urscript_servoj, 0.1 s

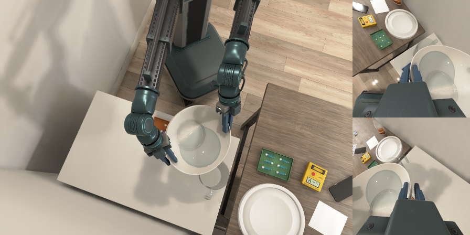R joints 37 138 132 27 -74 -32, 699 -534 265, 48 18 -86, -9 -96 -25, 17. L joints -41 147 128 -15 -63 60, 680 -300 264, 49 -12 -87, 21 -95 25, 10. Torso joints 803. Camera 785 -556 1203, -23 11 -97, 43 90 0
servoj([0.6492, 0.138, 0.132, 0.4637, -1.2954, -0.5626]) # right
rq_move(202) # right
servoj([-0.7097, 0.147, 0.128, -0.2570, -1.1059, 1.0498]) # left
rq_move(223) # left
set_torso([0.803])

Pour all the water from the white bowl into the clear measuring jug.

servoj([0.6451, 0.138, 0.132, 0.4525, -1.2953, -0.5503]) # right
rq_move(255) # right
servoj([-0.7093, 0.146, 0.127, -0.2579, -1.1082, 1.0657]) # left
rq_move(255) # left
